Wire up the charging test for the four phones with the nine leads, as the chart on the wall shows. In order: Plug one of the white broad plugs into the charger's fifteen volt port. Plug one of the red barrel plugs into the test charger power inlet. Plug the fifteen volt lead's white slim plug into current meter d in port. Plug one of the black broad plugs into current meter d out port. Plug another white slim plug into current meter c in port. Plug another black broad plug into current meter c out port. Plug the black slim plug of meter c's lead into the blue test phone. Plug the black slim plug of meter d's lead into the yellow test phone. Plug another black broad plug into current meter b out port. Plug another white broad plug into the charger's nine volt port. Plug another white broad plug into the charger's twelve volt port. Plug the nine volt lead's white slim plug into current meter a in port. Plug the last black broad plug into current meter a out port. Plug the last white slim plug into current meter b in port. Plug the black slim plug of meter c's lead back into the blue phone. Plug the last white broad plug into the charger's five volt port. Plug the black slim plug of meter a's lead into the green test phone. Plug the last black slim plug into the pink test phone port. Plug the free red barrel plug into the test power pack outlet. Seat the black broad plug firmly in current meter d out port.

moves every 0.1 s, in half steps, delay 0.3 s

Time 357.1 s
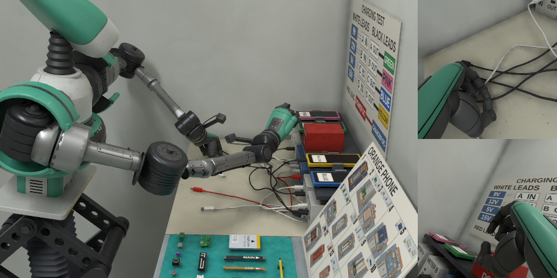C521 R557634615546540579529409528006t517531606i518563607m506543574r490540566l479539560e471622511 L506680648537593493482500402000t518462606i519449608m507455564r490458556l478459551e430598679

L480496499496500502500
L460494497493500502500
L452496498494498500500
L453498497494498500500
L453500497493498502500
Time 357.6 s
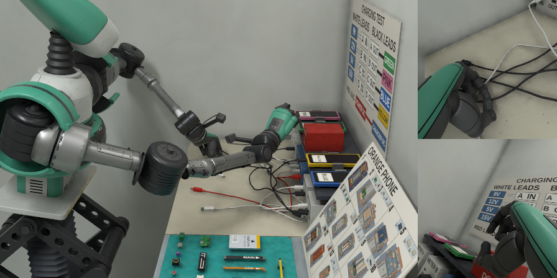C521 R557634615546540579530409528006t517531606i518563607m506543574r490540566l479539560e471622511 L505680648536593492482499402000t518462606i519449608m507456565r490458557l478459552e429598679

L454502498
L454504498494500500500
L460506497494500500500
L476504498
L490502499
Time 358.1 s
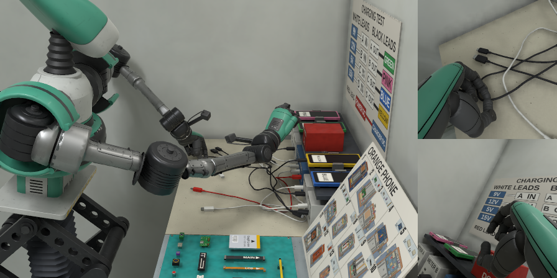C521 R557634615546540579529409528006t517531606i518563607m506543574r490540566l479539560e471622511 L493679647536593488483494402000t518462606i519449608m507456565r490458557l478459552e416598681

Lt500496498i501505497
Lt500495498i501506496m500499499r500500499
Li501507496l501500499
Lt500494497i501507495m500499498r500499499
Lt500493497r500499499
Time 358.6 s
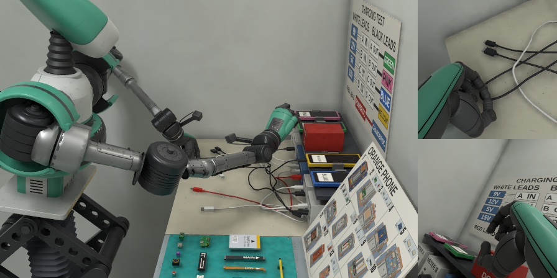C521 R557634615546540579530409528006t517531606i518563607m506543574r490540566l479539560e471622511 L487680646536592486483491402000t518462606i520449608m507456565r490458557l478459552e411597681

Lt500492496i502508494
Lt500493497i501507495
Lt500496498i501505497
Lt499497499m499501501
Lr500501501l500500501
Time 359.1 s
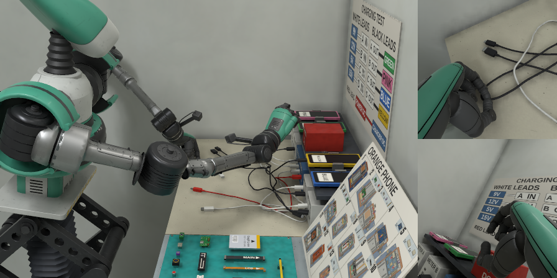C521 R557634615546540579530409528006t517531606i518563607m506543574r490540566l479539560e471622511 L487680646535592486483491402000t518462606i519449608m507455563r490457556l479459551e411597681

Lm500501502
hold
hold
L504500498t500498498i501502497m500500502r500500502l501500501
L510500498t500502499i500496498m500500505r500501504l500501501
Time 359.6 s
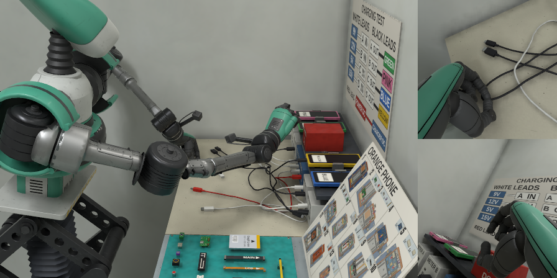C521 R557634615546540579530409528006t517531606i518563607m506543574r490540566l479539560e471622511 L487680646536592486483491402000t518462606i519449609m507456564r490458557l478459552e411597681

L511498499t500505500i499490499l500501504
L507494501t499506501i498490500m499501507r500502506l500501503
L514476502m499500505r500501505
L527454499503500500500m500501503r500501504l500500502
L551464499508500499500m500500502
L575488501511500499500m500500501l500500502
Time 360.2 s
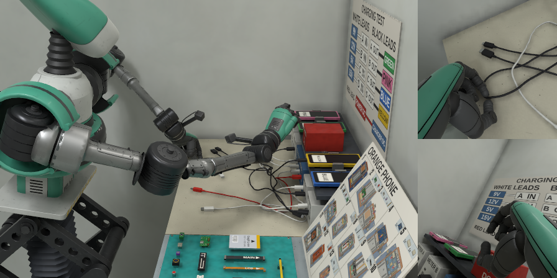C521 R557634615546540579530409528006t517531606i518563607m506543574r490540566l479539560e471622511 L489680646535592486483491402002t518466606i518441607m507456570r490459562l478460555e413597681

L580504502511502499500
L567504502511502499500l500500501
L538502501507500498500l501501502
hold
L500498500501500498500
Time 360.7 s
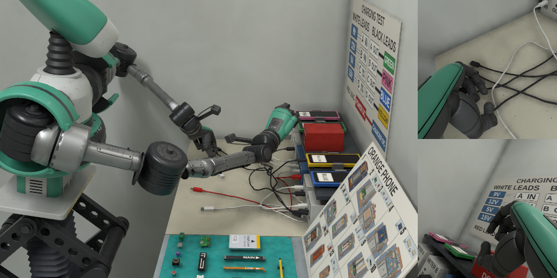C521 R557634615546540579530409528006t517531606i518563607m506543574r490540566l479539560e471622511 L504674647536593492483498402005t517468607i518438608m506457574r490460566l478460558e425598680

hold
hold
hold
hold
L497500500
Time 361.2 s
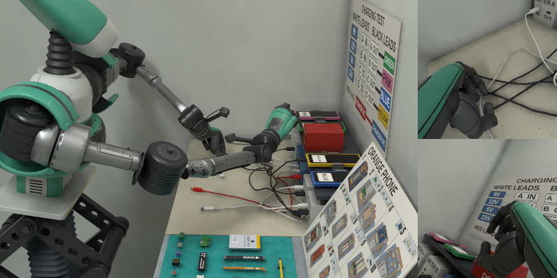C521 R557634615546540579529409528006t517531606i518563607m506543574r490540566l479539560e471622511 L509674647537593495483502402005t517468607i518438608m506457574r490460566l479461560e431598679

hold
hold
L500500500
hold
L501502498500492500500
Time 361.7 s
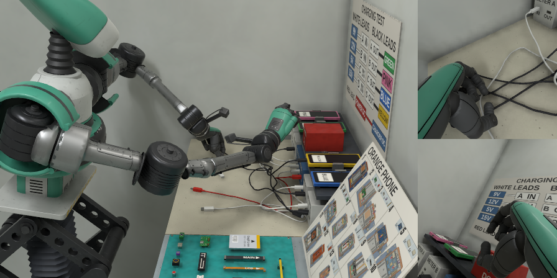C521 R557634615546540579529409528006t517531606i518563607m506543574r490540566l479539560e471622511 L509675647537593495483502402005t517468607i518438608m506457574r490460566l479461560e431598679

L505506494500472500500
L509510489501454498500e580500474
L510518488501446498500
L511522491503454500500
L504522493502476501500
L498518499
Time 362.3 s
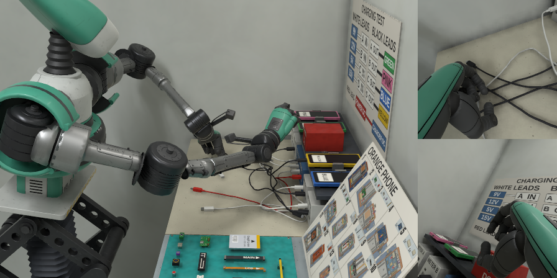C521 R557634615546540579529409528006t517531606i518563607m506543574r490540566l479539560e471622511 L510677646538593504506502400005t517468607i518438608m506457574r490460566l479461560e440599676

L499514502
L500512500500500500500
hold
hold
Lt500501501
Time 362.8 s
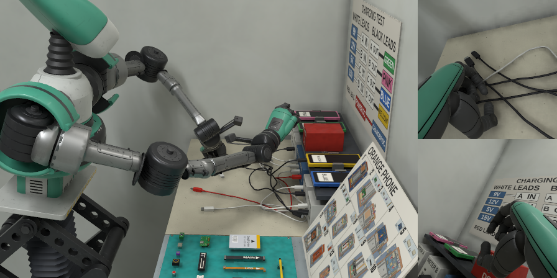C521 R557634615546540579529409528006t517531606i518563607m506543574r490540566l479539560e471622511 L511682646536593511522503402005t517468606i518438608m506457574r490460566l479461560e450600671

Li500501500
L499504502t500497501i500504500
Lt500496501i501505500
Li501505500
Li501505500
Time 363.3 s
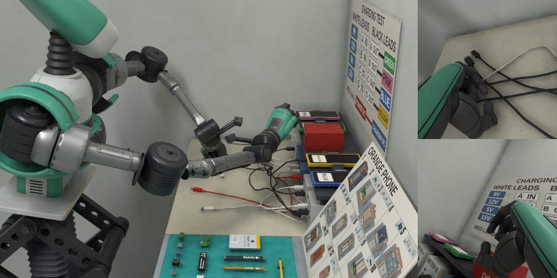C521 R557634615546540579529409528006t517531606i518563607m506543574r490540566l479539560e471622511 L511682645536593511522503402004t518467606i518438608m506457574r490460566l479461560e450600671

Li500505500
Lt499499501i500505500
Lt499498501i500505500
Li501505499
Lt499496500i501505498
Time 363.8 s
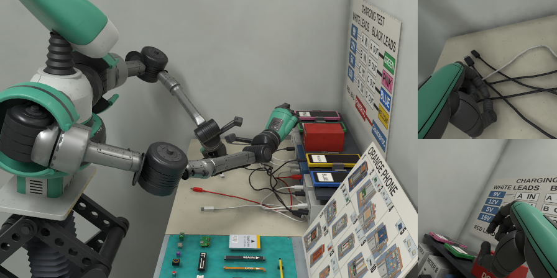C521 R557634615546539579529409528006t517531606i518563607m506543574r490540566l479539560e471622511 L511682645536593511522502402000t518463606i519446608m506457574r490460566l479461560e450600671

hold
Lt499500500i500501499
Lt500497498i501504497m500500499r500499499l500500499
Lt500494496i501507495m500500497r500500497l500500497
Lt500492496i501509495
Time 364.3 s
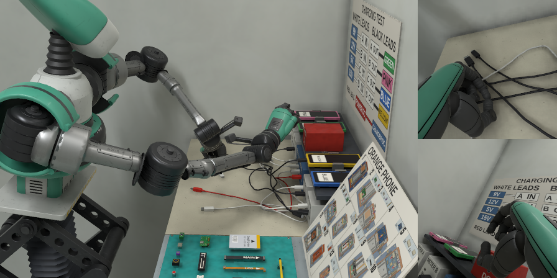C521 R557634614546539579529409528006t517531606i518563607m506543574r490540566l479539560e471622511 L511682645536593511522503402000t518462607i519448609m506457574r490460566l479461560e450600671

Li502508495m500500497r500500497
Lm500500497r500500497l501499498
Lm500500497r500500497l501499498
Lm500500497r500500497l501499498
Lm500500497r500500497l500500498
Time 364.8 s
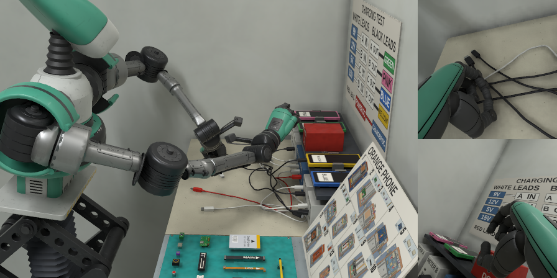C521 R557634615546539579529409528006t517531606i518563607m506543574r490540566l479539560e471622511 L511682645536593511522503402000t519462606i520449608m506457571r490460563l479461557e450600671

Lm500500497l500500498
Lm500500497r500499498l500500498
L499500502m500500497l500499498
L499488502500502500500m500499498r499499498
L499476502497504500500r499499499
L494470500493508499500t500494497i501506496m500499499r499499499l500499499
L492470501493510499500t500496499i501504498r500498499
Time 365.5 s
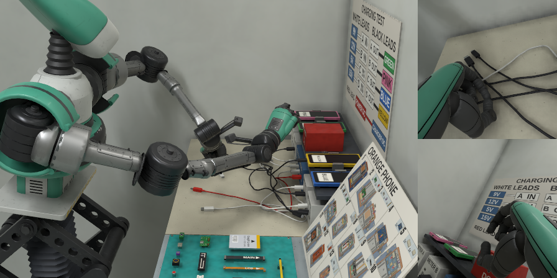C521 R557634615546540579529409528006t517531606i518563607m506543574r490540566l479539560e471622511 L511682645536593511522503402000t518462606i519449608m506457565r491459558l479460552e450600671

L487474500494512498500m500500501r500499500
L482478500494512498500l500500501
L476484498496510499500t500496498r500500501l500501501
L473488498497508500500m500500501r500500501
L470490498497508500500
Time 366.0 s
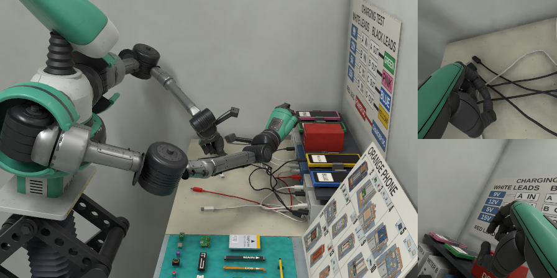C521 R557634615546540579529409528006t517531606i518563607m506543574r490540566l479539560e471622511 L509675645537593504515498401000t518463607i519449609m506455563r490458556l478458551e443598675

L474492499497506500500l501500501
L484496500
hold
hold
hold
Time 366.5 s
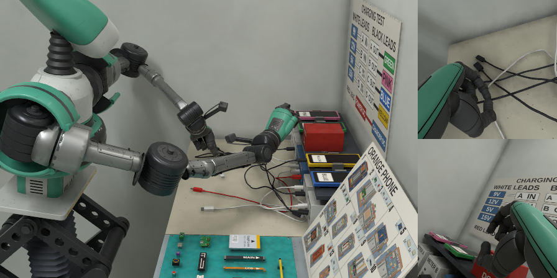C521 R557634615546540579529409528006t517531606i518563607m506543574r490540566l479539560e471622511 L502672645538593497507494400000t518462607i520449609m506456565r490458557l478459552e433598678

hold
L503496500507500501500
L508496499513500500500
L513496498516500500500
L511496499516500500500
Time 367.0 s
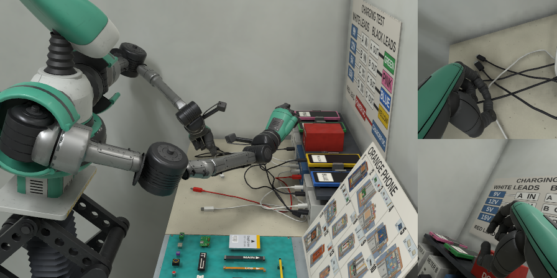C521 R557634615546540579530409528006t517531606i518563607m506543574r490540566l479539560e471622511 L502672645538593497507494400000t518462607i520449609m506456565r490458558l479459553e432598678

L510496501516500500500
L508496499514500502500
L507494498514500502500
L505494497516500500500
L504496498516500500500
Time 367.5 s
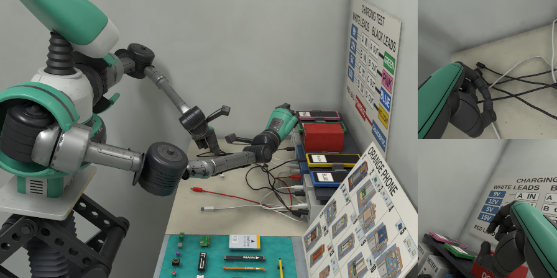C521 R557634615546540579530409528006t517531606i518563607m506543574r490540566l479539560e471622511 L504671645537592510507508401000t518462607i520449609m506456565r490458558l479459553e440598676

L504496498516500500500
L503494500516500500500
L504494498516500500500
L504496498514500502500e527498484
L504496498514500502500
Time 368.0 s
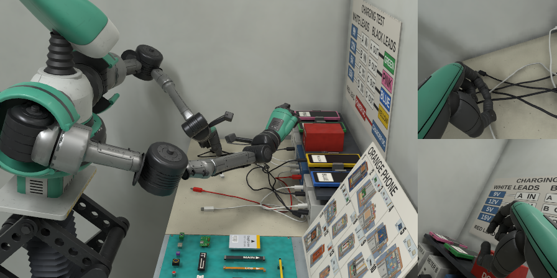C521 R557634615546540579530409528006t517531606i518563607m506543574r490540566l479539560e471622511 L506670645536591522507521403000t518462607i520449609m506456565r490458558l479459553e447599673

L503496500516500500500
L501498498516500503500e531488482
L504498495514500502500e542472473
L507494498516500500500t500495498i501505497e544460470
L504494501516500500500t500496498e541464467
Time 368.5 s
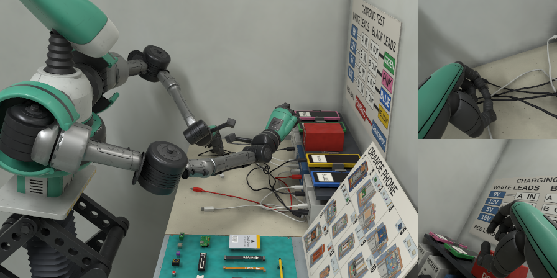C521 R557634615546540579530409528006t517531606i518563607m506543574r490540566l479539560e471622511 L507669646536587535506535406000t518462607i520449609m506456565r490458558l479459553e453599669

L503494503514498502500e534474469
hold
L500498500503500500500
hold
hold
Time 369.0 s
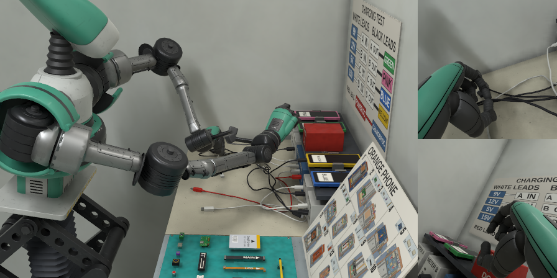C521 R557634614546540579530409528006t517531606i518563607m506543574r490540566l479539560e471622511 L508668646535582546506547412000t519462607i520449609m506456565r490458558l479459553e464592661

hold
L510500503
L522502508
L528504511
L528504511
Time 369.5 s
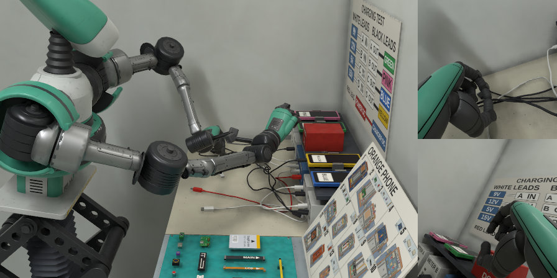C521 R557634615546540579530409528006t517531606i518563607m506543574r490540566l479539560e471622512 L508668646535581547506549413000t519462607i521449609m506456565r490458558l479459553e464591661

L526504509
L523502510
L515502505
L504500501
hold
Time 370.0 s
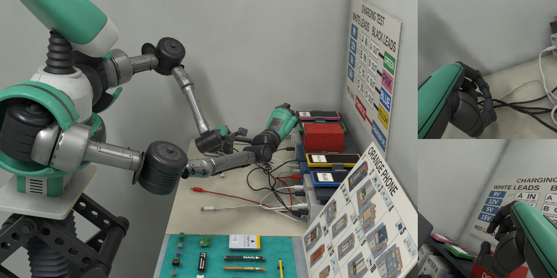C521 R557634615546540579530409528006t517531606i518563607m506543574r490540566l479539560e471622511 L516669649534581547506549413000t519462607i521449609m506456565r490458558l479459553e465591659

hold
hold
L482500508
L463502516
L453502521
L451504521
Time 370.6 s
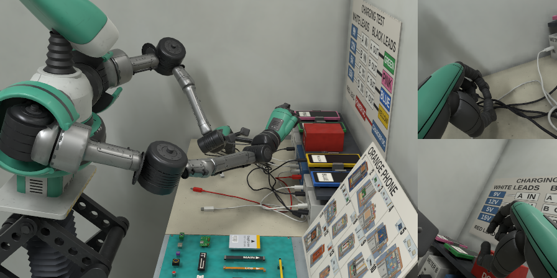C521 R557634615546540579529409528006t517531606i518563607m506543574r490540566l479539560e471622511 L517669650535581547506549413000t519462607i521449609m506456565r490458558l479459553e466591659

L455502519
L462502517e477496517
L477502509e489494509
Le497498503
hold
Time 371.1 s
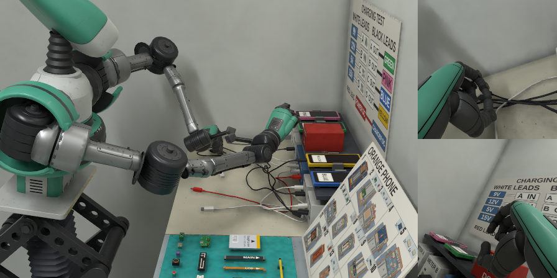C521 R557634615546540579529409528006t517531606i518563607m506543574r490540566l479539560e471622511 L506670654535581547506548413000t519462607i521449609m506456565r490458558l479459553e458592666

hold
L499500502
hold
L499498502
L499498502
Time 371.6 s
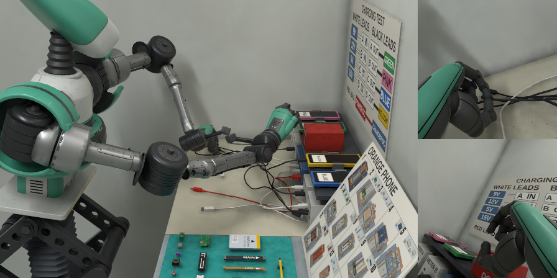C521 R557634615546540579530409528006t517531606i518563607m506543574r490540566l479539560e471622511 L503670656535581547506548413000t519462607i521449609m506456565r490458558l479459553e457591667

hold
hold
hold
L507504495490500499500
L513508488482502500500e481508513
L517508486477502499500e474512518
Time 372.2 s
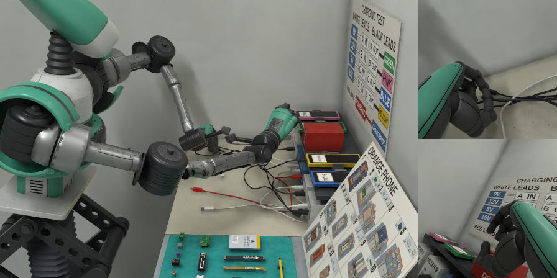C521 R557634615546540579530409528006t517531606i518563607m506543574r490540566l479539560e471622511 L503670656535581547506548413000t519462607i521449609m506456565r490458558l479459553e457591667

L517510486477502499500t500495497i500505496e474514518
L517512486476504498500t499496498l500500499e473516516
L516514485476504498500t500495497m500500499
L513514485477502499500t499494497i500506496r500499499
L512516486477502499500t499495497i500505496e478510513
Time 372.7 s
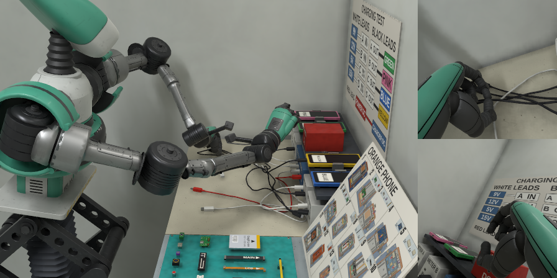C521 R557634615546540579529409528006t517531606i518563607m506543574r490540566l479539560e471622511 L506672653535587534505535406000t519462607i520449609m506456565r490458558l479459553e452593670

L509520487476504500500t500496498i501505497
L508522488476504500500
L509518487477502499500t500495497i501506496
L506516490480502499500t500496498i500505497e484508507
L504510493487502500500m500500501r500501500e482510508
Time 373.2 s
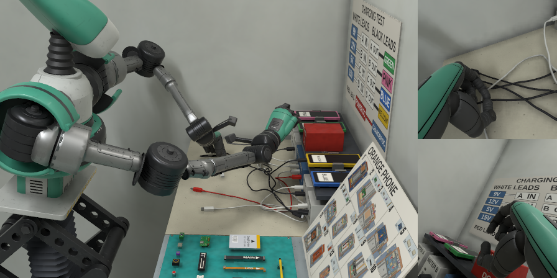C521 R557634615546540579530409528006t517531606i518563607m506543574r490540566l479539560e471622511 L510677648537592514503514401000t518462606i519449608m506456564r490457557l478459552e447596673

Lr500501501
Ll500500501
hold
hold
hold
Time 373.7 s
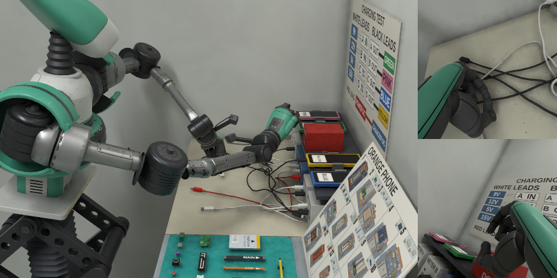C521 R557634615546540579529409528006t517531606i518563607m506543574r490540566l479539560e471622511 L511681645537593500501500400000t518462606i519449608m506456564r490458557l478459552e444598674

hold
L500500497
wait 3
Li501503497m500500501r500500501
Lt500500499i500498498m500501505r500502503l501502502
Lt499503500i499493499m500500504r500503504l500501504
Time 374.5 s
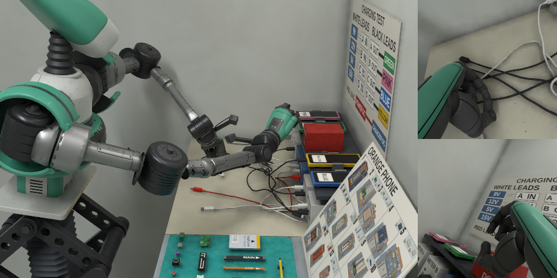C521 R557634615546540579530409528006t517531606i518563607m506543574r490540566l479539560e471622511 L511681645537593500501500400000t518462606i519449608m506456565r490458558l478459553e444598674

Lt500505500i499491500m500500508r500501506l501501505
Ll500501504
Lm500501504r500499503l501501503
Lm500500502r500500502l500500502
hold
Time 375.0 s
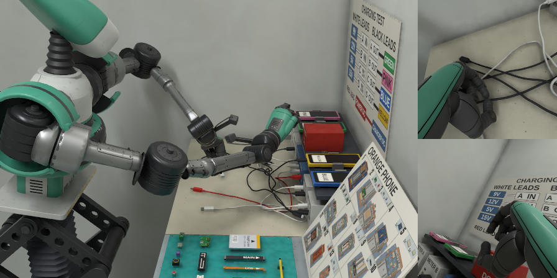C521 R557634615546540579530409528006t517531606i518563607m506543574r490540566l479539560e471622511 L511681645537593500501500400000t518464606i519443607m507456570r490460562l478460556e444598674

hold
hold
L502484501
L504456501
L520446498501504498500
L544460498501508498500
